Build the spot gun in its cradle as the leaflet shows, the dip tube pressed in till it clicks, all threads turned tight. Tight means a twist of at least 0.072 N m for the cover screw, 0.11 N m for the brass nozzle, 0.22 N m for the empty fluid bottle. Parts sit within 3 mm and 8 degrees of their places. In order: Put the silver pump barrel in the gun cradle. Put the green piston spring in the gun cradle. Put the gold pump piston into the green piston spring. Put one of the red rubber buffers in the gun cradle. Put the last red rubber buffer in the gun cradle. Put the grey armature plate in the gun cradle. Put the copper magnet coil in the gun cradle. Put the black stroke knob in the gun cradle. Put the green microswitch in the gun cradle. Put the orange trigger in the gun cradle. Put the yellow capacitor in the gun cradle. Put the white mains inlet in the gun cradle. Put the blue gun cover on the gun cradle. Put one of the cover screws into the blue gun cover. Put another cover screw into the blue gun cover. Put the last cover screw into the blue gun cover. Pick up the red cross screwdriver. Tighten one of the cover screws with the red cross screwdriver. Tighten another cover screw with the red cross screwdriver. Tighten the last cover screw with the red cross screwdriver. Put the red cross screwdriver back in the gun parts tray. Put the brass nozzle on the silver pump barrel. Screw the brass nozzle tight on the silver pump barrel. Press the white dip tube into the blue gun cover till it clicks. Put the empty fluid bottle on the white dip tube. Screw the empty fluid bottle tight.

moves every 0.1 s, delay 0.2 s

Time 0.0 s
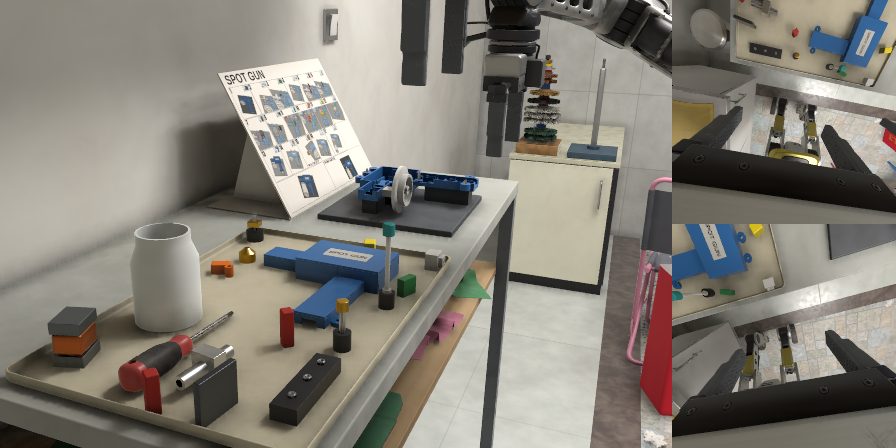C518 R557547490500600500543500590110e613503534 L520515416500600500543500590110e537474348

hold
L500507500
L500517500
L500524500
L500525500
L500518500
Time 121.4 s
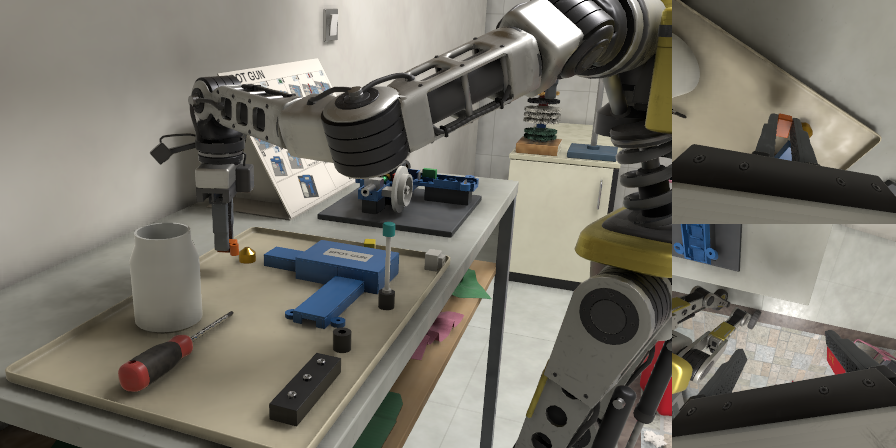C518 R608544615500600500497500600110e679500617 L458584494499600500513500599019e506532439

L528486529500533499500
L528488529500532499500
L528489528500532500500
L528490528500532500500
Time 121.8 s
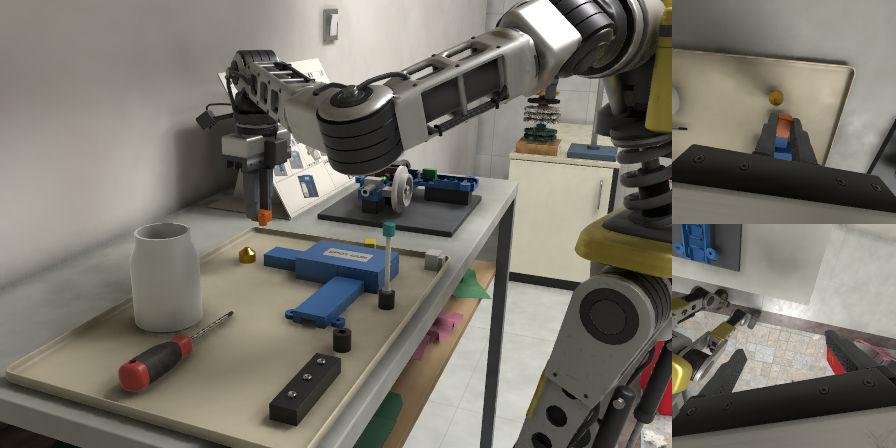C518 R608544615500600500497500600110e679500617 L470577506500600501558500581019e504532442

L528491528500532500500
L528491529500532500500e493498520
L528492529499532500500e491493521
L528492529500532500500e491490521
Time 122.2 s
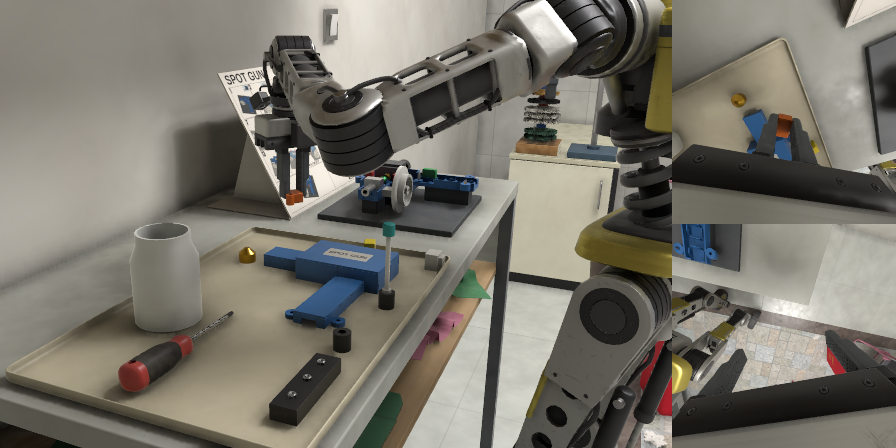C518 R608544615500600500497500600110e679500617 L481573517499600501587500549019e502534450

L528493528500532499500e492492523
L527493528500532499500e493492525
L528494528500532500500e494493527
L528495529500532500500e494488528
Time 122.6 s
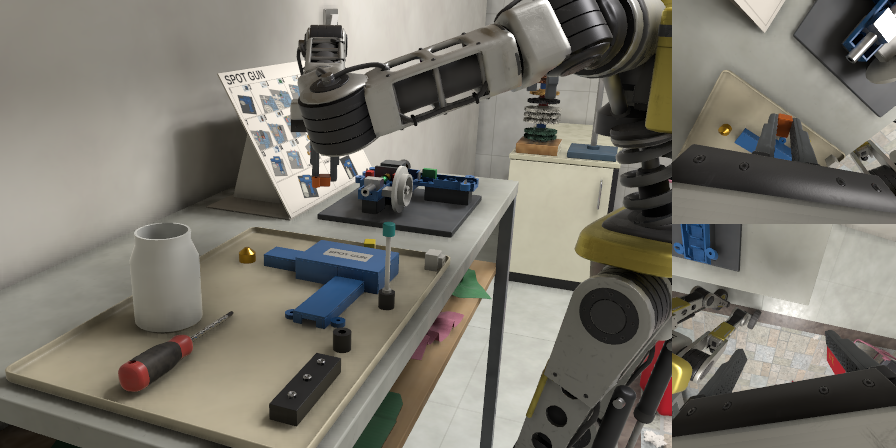C518 R608544615500600500497500600110e679500617 L496569531500600500600500495019e499530459

L528495529500532500500
L528495528500532500500
L528497528500532500500e500492532
L527497528500532500500e501488533
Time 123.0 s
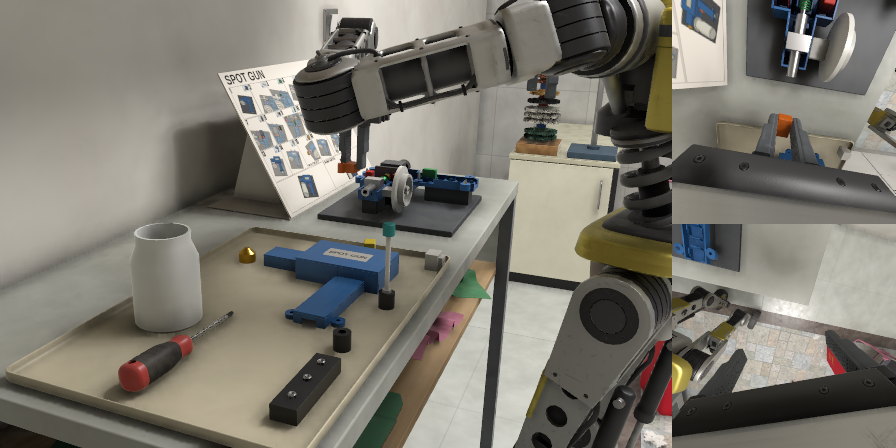C518 R608544616500600500497500600110e679500617 L508566544499600500585501448019e496527472

L528497528500532500500e504493533
L528498528500532499500e507497534
L528500529500532499500
L528501529501532500500
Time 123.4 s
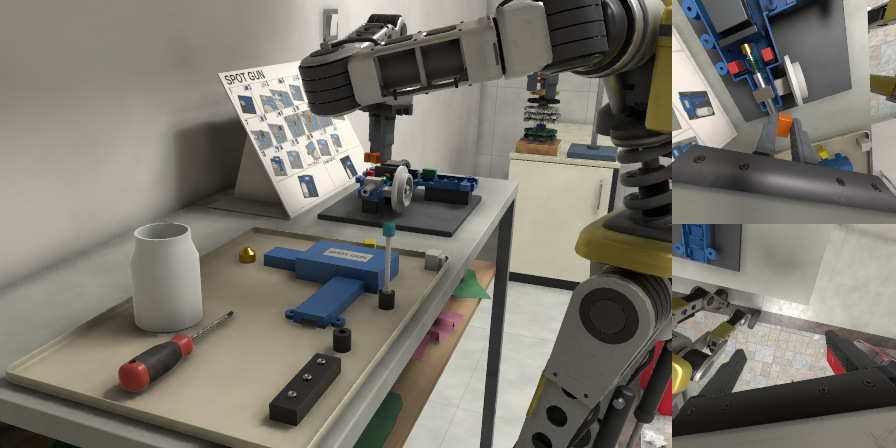C518 R608544615500600500497500600110e679500617 L521565556499600500550500413019e497523487

L528502528501532500500
L528504528500532500500
L528509528500532500500
L526512527501530500500
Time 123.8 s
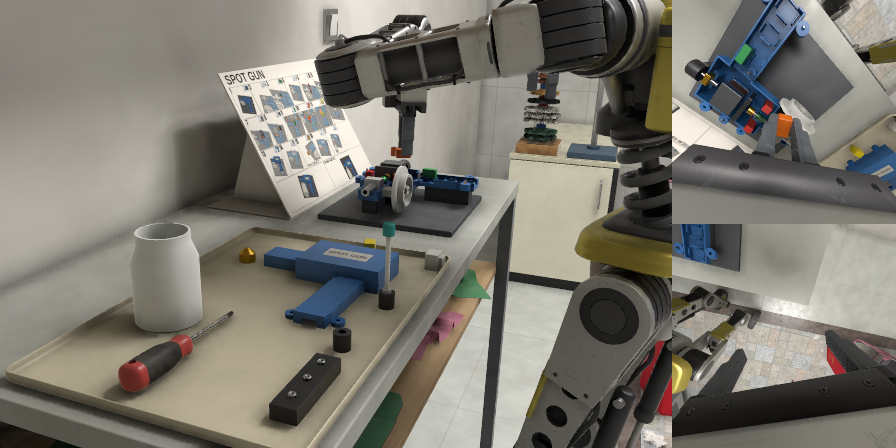C518 R608544615500600500497500600110e679500617 L533566569500600500503500400019e503523502

L518515519501522500500
L510515511500513500500
L505512505500506500500
L503507503500503500500
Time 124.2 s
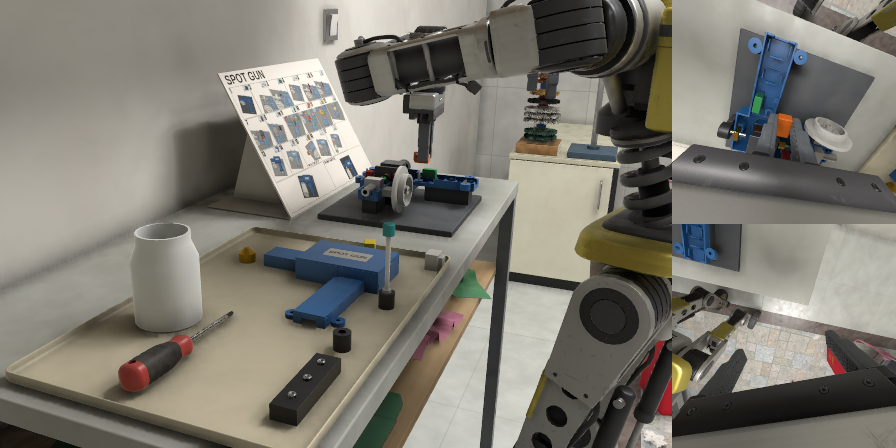C518 R608544616500600500497500600110e679500617 L543572578500600500465500406019e510524514

L502504502
L501502501500501500500
hold
hold
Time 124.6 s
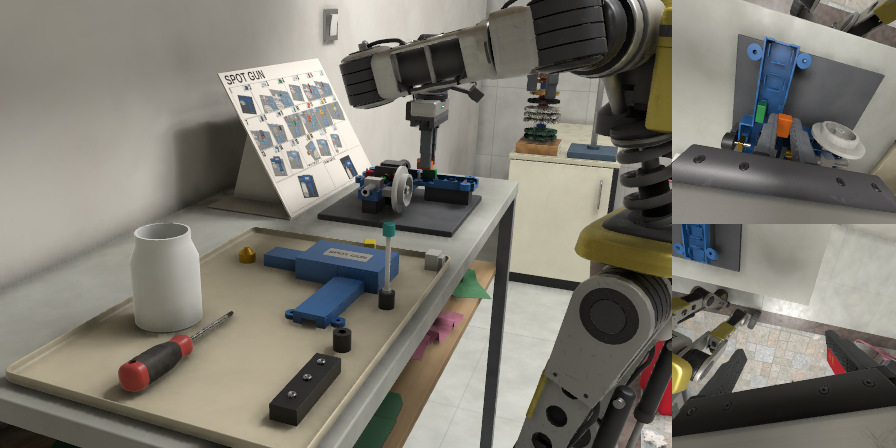C518 R608544616500600500497500600110e679500617 L545575580500600500460500408019e512525516

hold
L499501500
L499503500500500499500
L499506500
L499508500
L500509499
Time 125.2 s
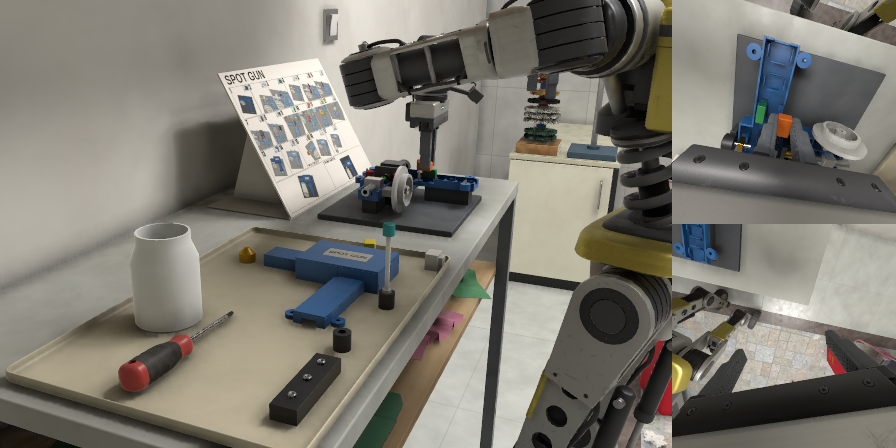C518 R608544615500600500497500600110e679500617 L544575580500600500460500408019e512526515

L500509500
L500508500
L500507500
L500505500
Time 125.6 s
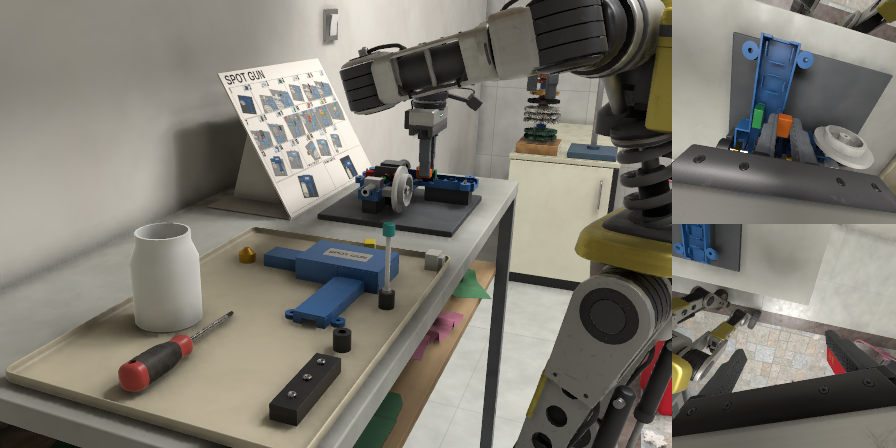C518 R608544615500600500497500600110e679500617 L544579580501600500460500408019e512527515

L500503500500500500510
L500501500500500500507
hold
hold
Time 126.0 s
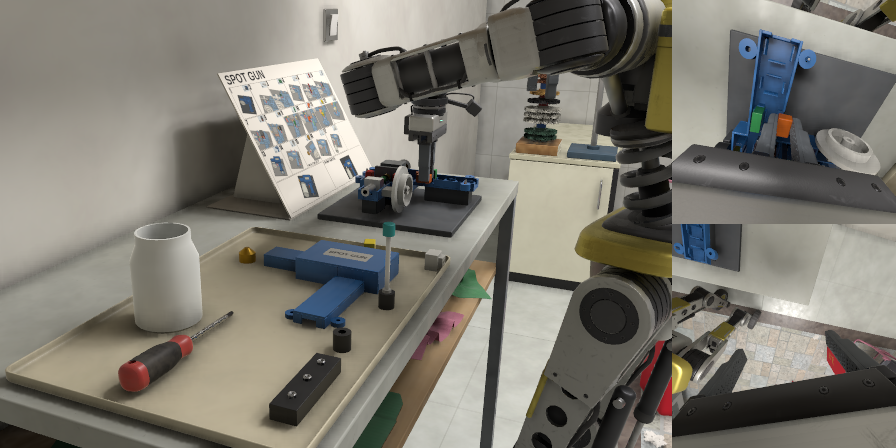C518 R608544615500600500497500600110e679500617 L544581580501600500460500408019e512529515

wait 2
L500489500
L500478500
L500472500
L500471499
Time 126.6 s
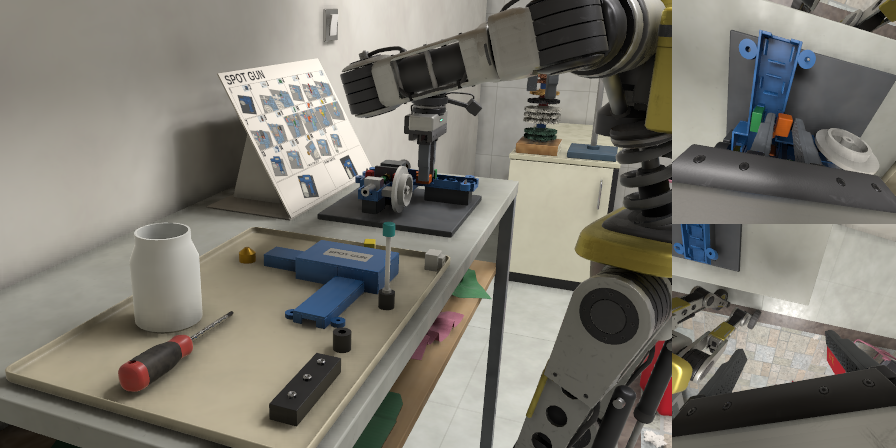C518 R608544616500600500497500600110e679500617 L544580580501600500460500408026e512528515

L499477496
L496484491500499500514
L490491477500497500500e485495480
L484496464500496500500
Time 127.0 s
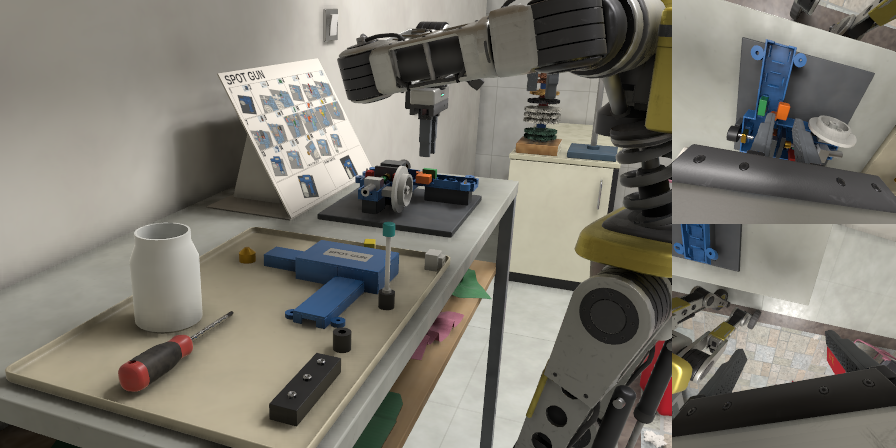C518 R608544616500600500497500600110e679500617 L544568579501600500460501408026e511523515

L479501453500495500500
L477504447500494500500
L476507445499493500500
L476509445499493500500
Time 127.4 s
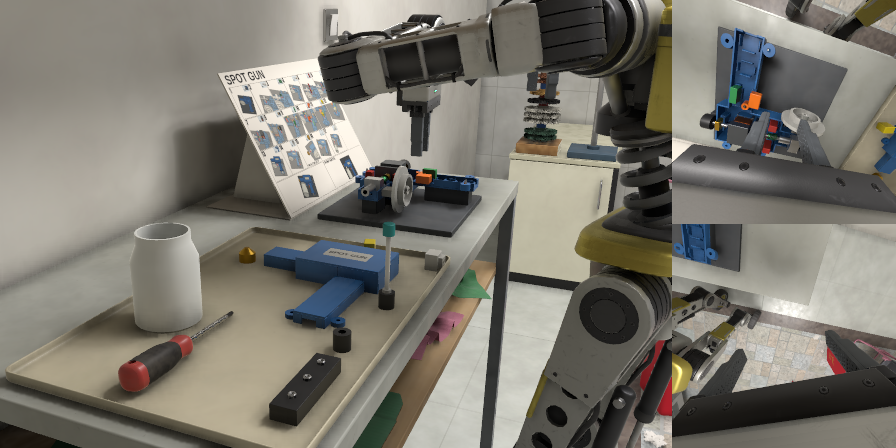C518 R608544616500600500497500600110e679500617 L539566567500600501464501407040e502522502

L477511446499494500500
L477512446500494500500
L477514446500494500500
L477517448499494500500
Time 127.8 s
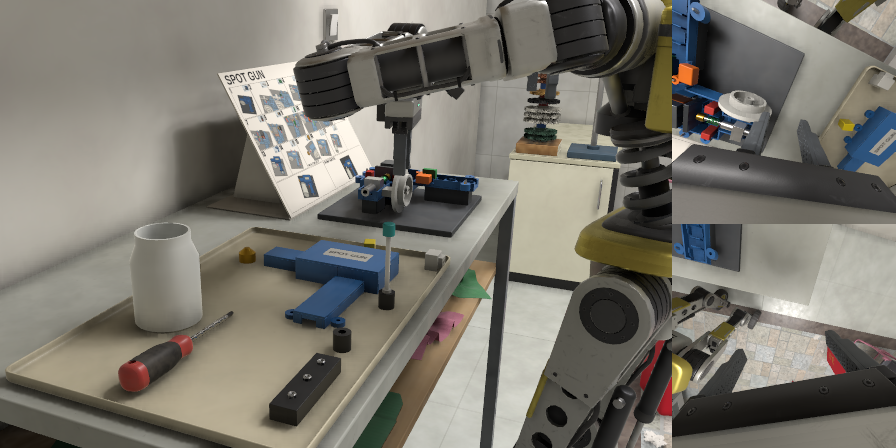C518 R608544615500600500497500600110e679500617 L527569540500600501475501403040e496524475

L478521451499494500500
L481524456499495500500
L487522470499496500500
L493518484
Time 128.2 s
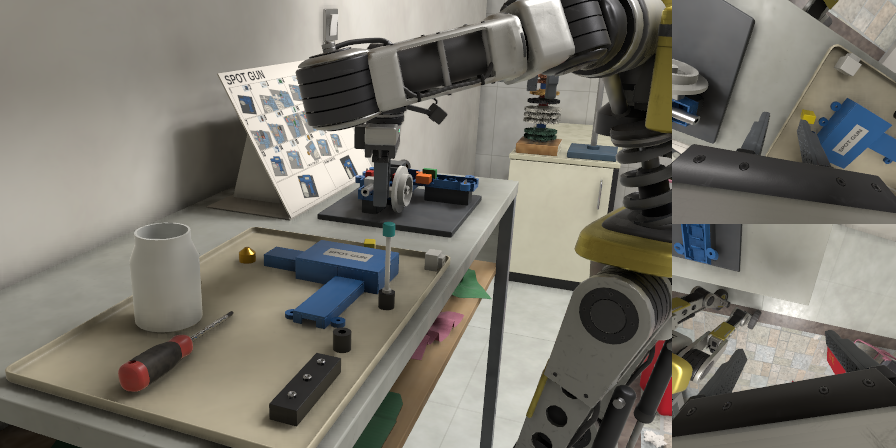C518 R608544615500600500497500600110e679500617 L516577517500600501484501401040e499521447

L497512493
L499506497
L499503499
hold
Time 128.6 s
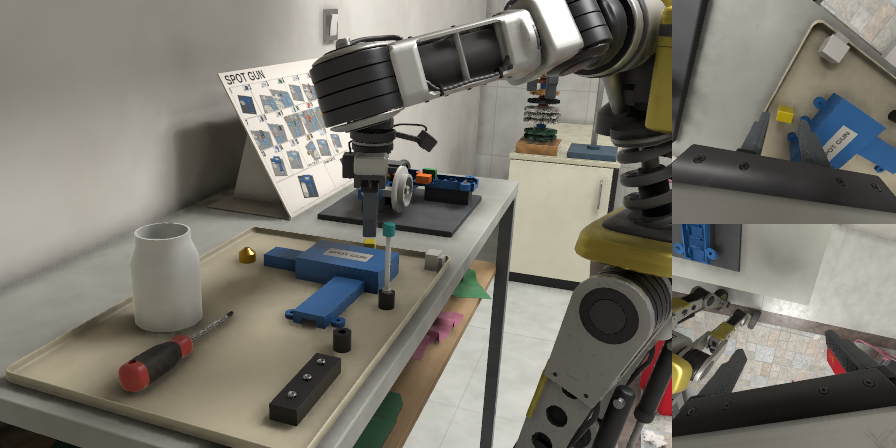C518 R608544616500600500497500600110e679500617 L512585508500600500488500401040e503520437

hold
L500500500
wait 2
L500506500
L500512500
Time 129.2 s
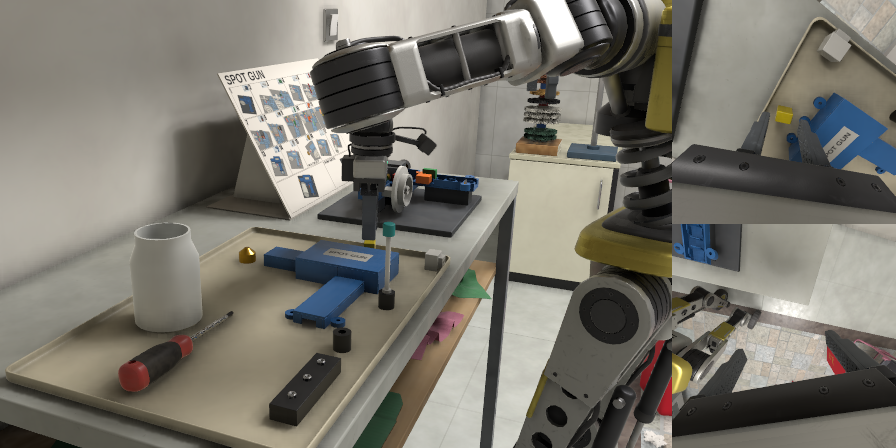C518 R608544615500600500497500600110e679500617 L512586508500600500488500401040e503520437

L501512500
L500509500
L500506500
hold
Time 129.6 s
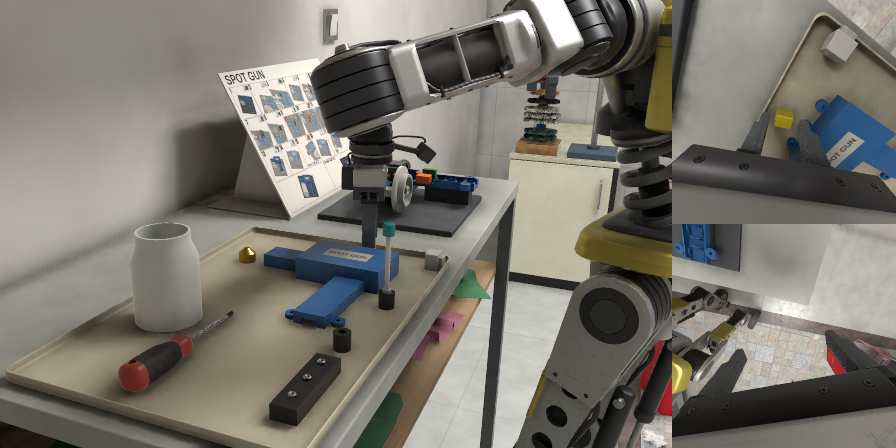C518 R608544615500600500497500600110e679500617 L512590508500600500488500401040e503521438

hold
L500500500501500500480
hold
hold
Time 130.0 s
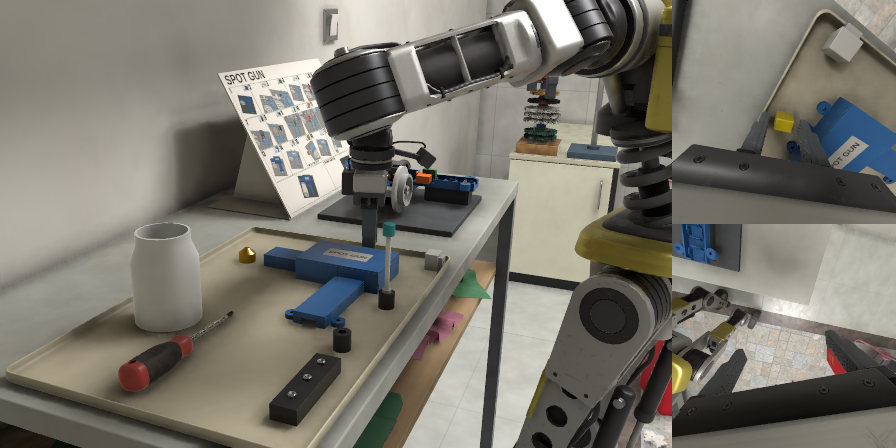C518 R608544615500600500497500600110e679500617 L512591508500600500488500401040e503522438

hold
hold
hold
hold
hold
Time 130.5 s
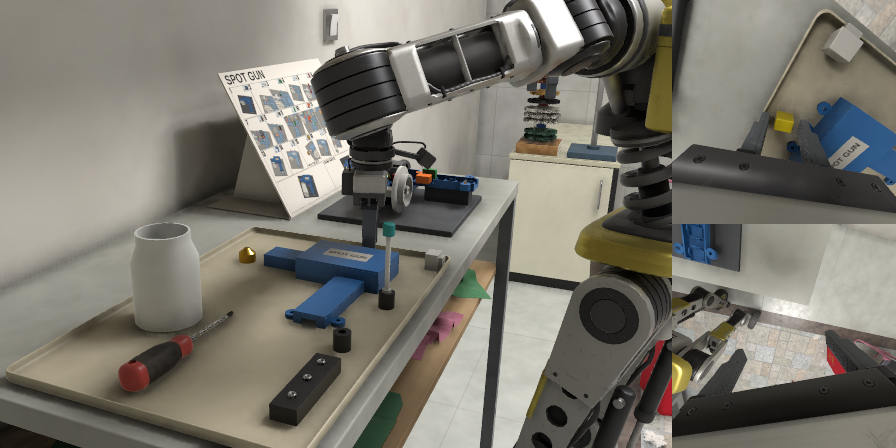C518 R608544615500600500497500600110e679500617 L512591508500600501488501401028e503522437

hold
L500500500500500500496
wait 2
L501489501
L503477504
L511472518499502500500e490498518
L519474534499504500500e484505539
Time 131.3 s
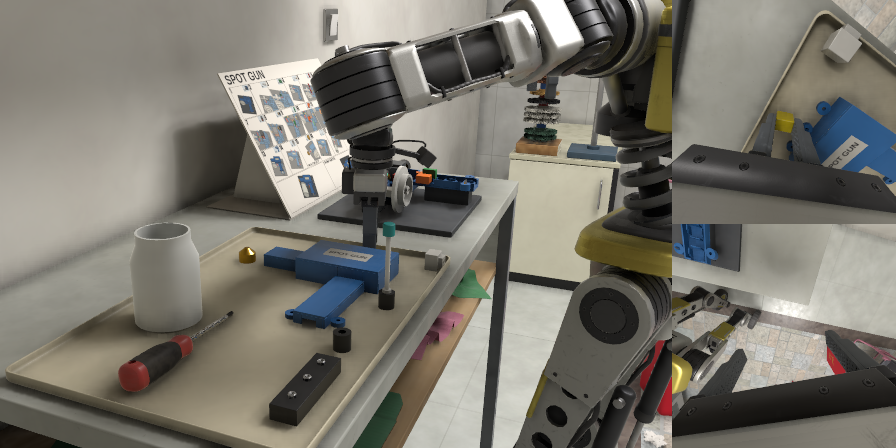C518 R608544615500600500497500600110e679500617 L512589508500600501488501401023e503521437

L526479545500505500500
L530484551500506500500
L532488553500506500500
L532490554500506500500
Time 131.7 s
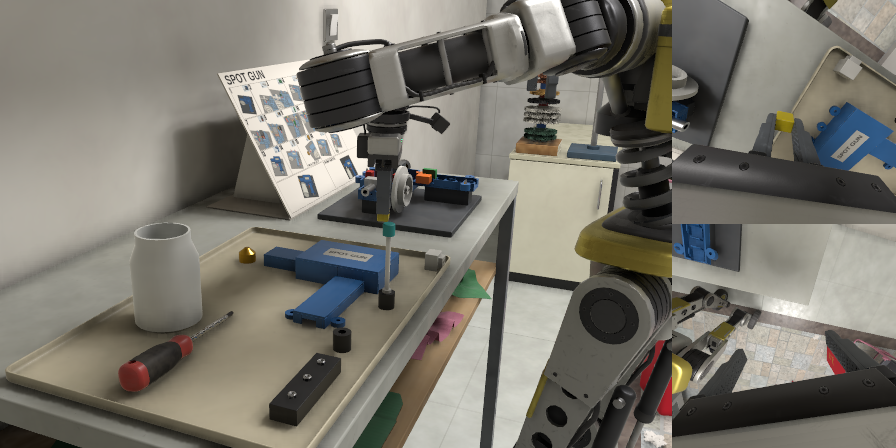C518 R608544616500600500497500600110e679500617 L520578521500600500483500401023e498523452

L532492555501506500500
L532494555501506500500
L532496554501506500500
L532496554501507500500
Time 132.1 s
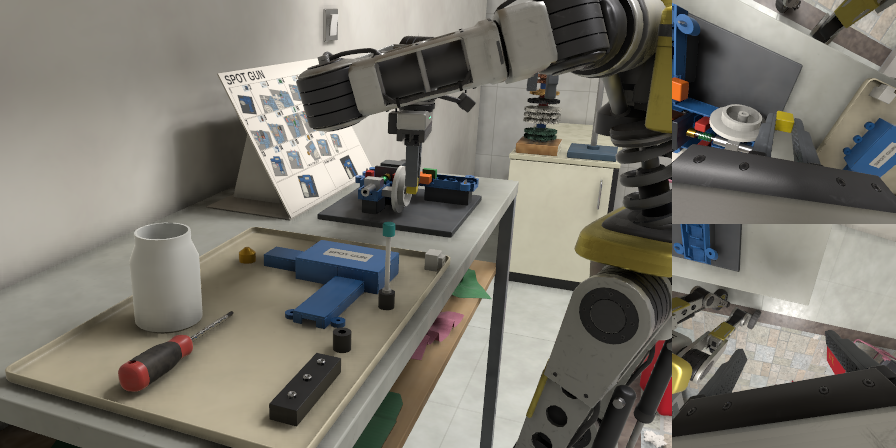C518 R608544616500600500497500600110e679500617 L534573545500600500474500404023e498527483

L532499554501507500500
L530501550501506500500
L522504537501504499500
L513506523501503499500
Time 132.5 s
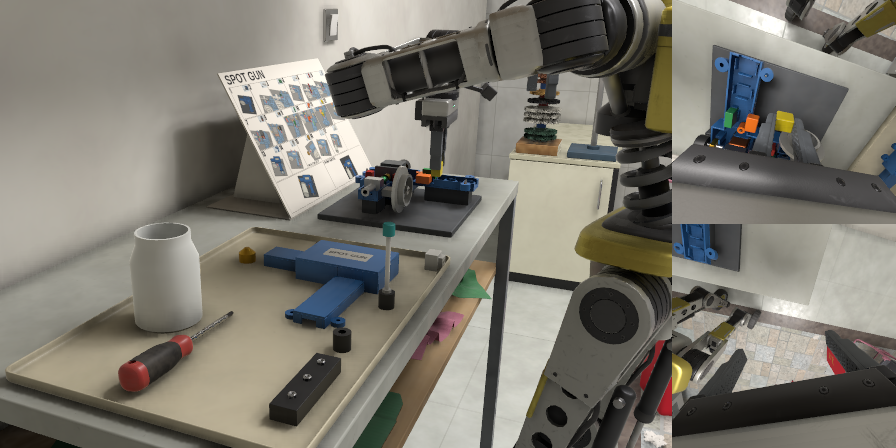C518 R608544615500600500497500600110e679500617 L549572569500600500464500407023e508527510

L506505512
L503503506
L502502503
L501501502
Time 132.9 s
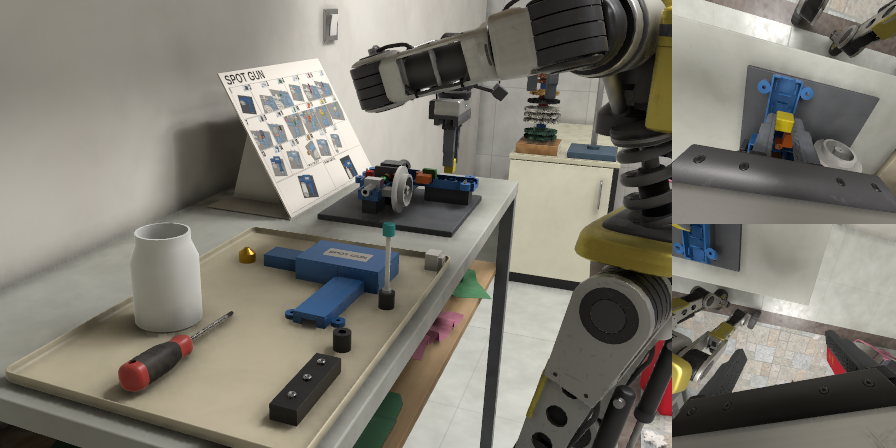C518 R608544615500600500497500600110e679500617 L556574580500600500460500408023e516527520

hold
hold
hold
L500501500
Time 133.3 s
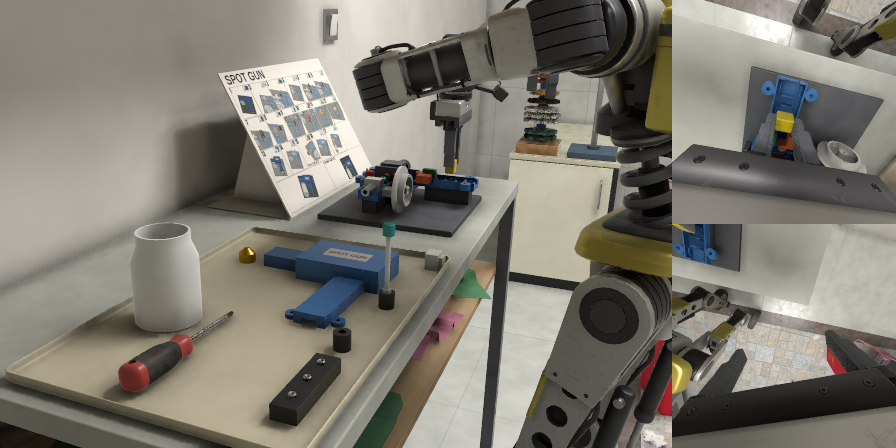C518 R608544615500600500497500600110e679500617 L557574581500600501460501408023e517527521

L500503500499501500500
L501505500
L501506500
L500508500
L500509500
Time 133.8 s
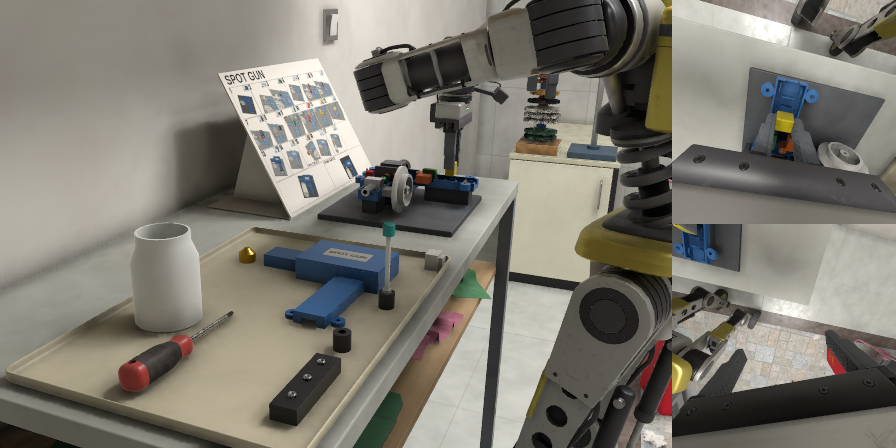C518 R608544616500600500497500600110e679500617 L557576581500600500459500409023e518528521

L500509500
L500507500
L500505500
L500503500500500500510
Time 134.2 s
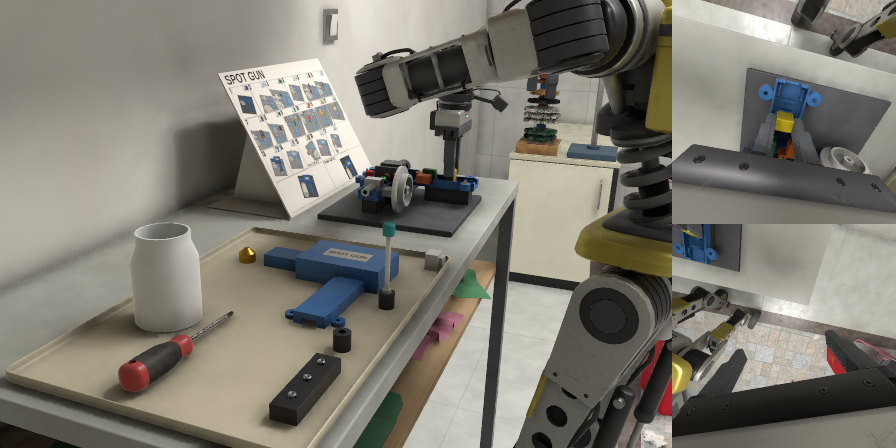C518 R608544615500600500497500600110e679500617 L557580581500600500459500409023e518529521

L500501500500500500508
hold
L500500500
hold
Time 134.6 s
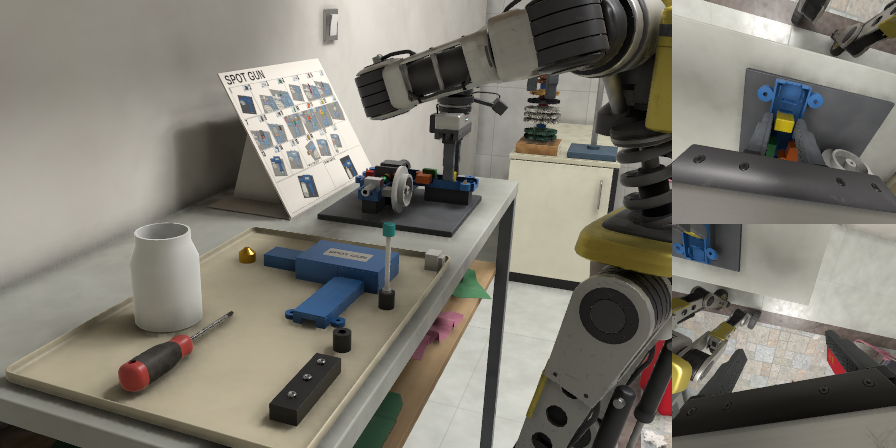C518 R608544616500600500497500600110e679500617 L557581581500600500459500409031e518530520

hold
L500490500e498492502
L500481499
L498481494500500499500
L497486486499500498511
L493491470498500495500
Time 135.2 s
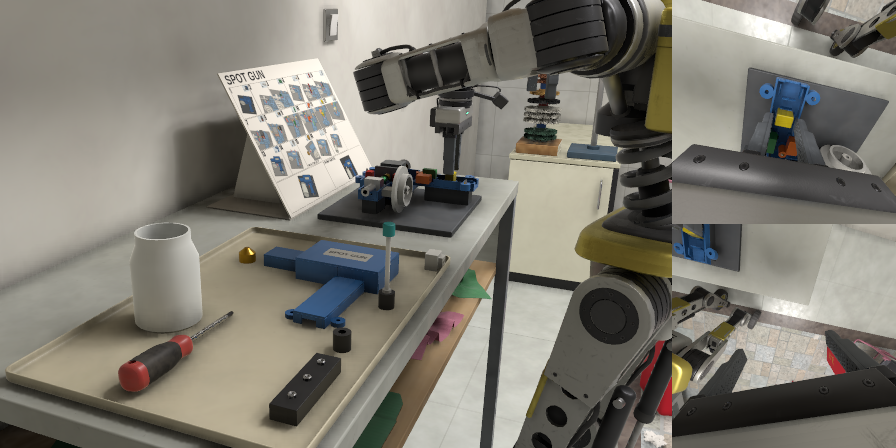C518 R608544616500600500497500600110e679500617 L557577581500600500459500409031e517527521

L489495454497500492500
L486498444496500491500
L486500439495500491500
L487502438495500490500
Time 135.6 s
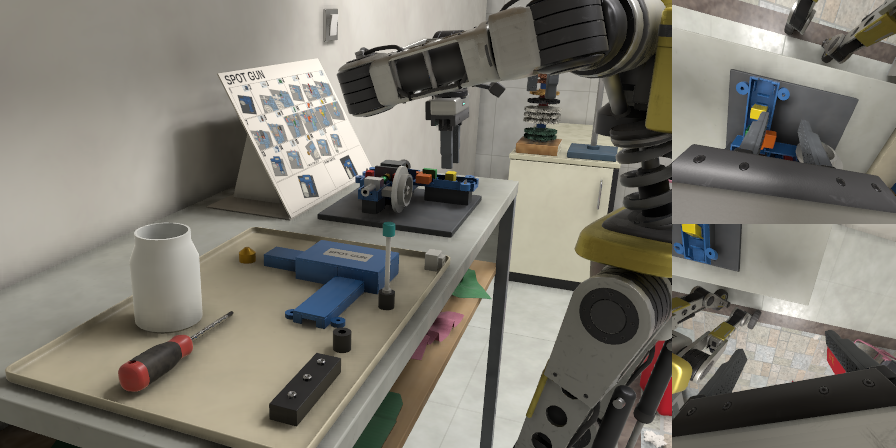C518 R608544616500600500497500600110e679500617 L554572568507600498459501409042e509528511

L486504438495500490500
L486505437495500490500
L486506437495500490500
L486508438495501490500
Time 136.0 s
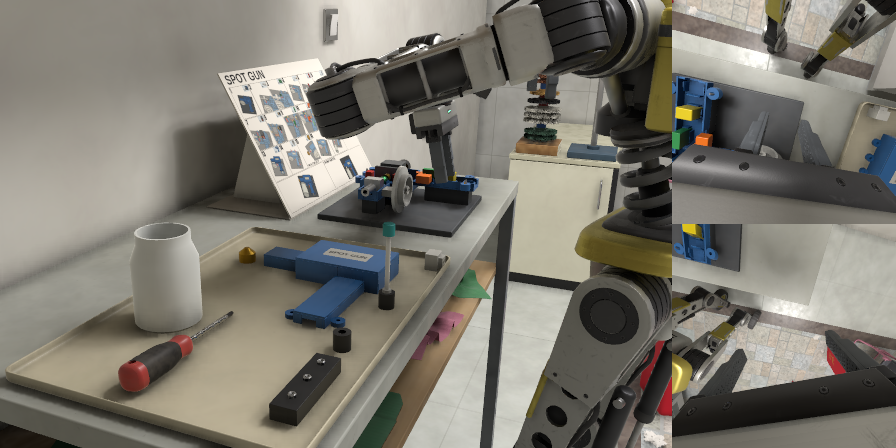C518 R608544616500600500497500600110e679500617 L547573542521597491460500408042e500532485

L486510439495501489500
L486513441495500490500
L488515446495500491500
L492515462497500494500
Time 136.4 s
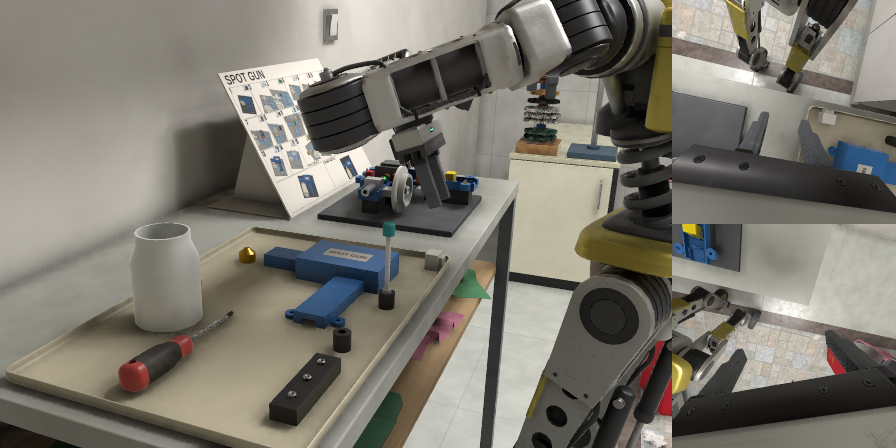C518 R608544615500600500497500600110e679500617 L540576514536592484459501409042e499529454

L494515478498500497500
L497511490
L498505495
L499502498
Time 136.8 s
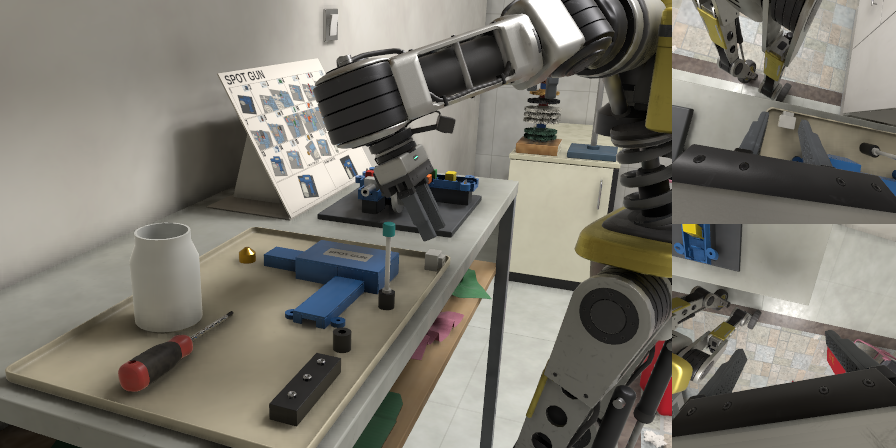C518 R608544615500600500497500600110e679500617 L536583497545587480459500409042e504524437

hold
L500501500500500499500
L500500500
hold
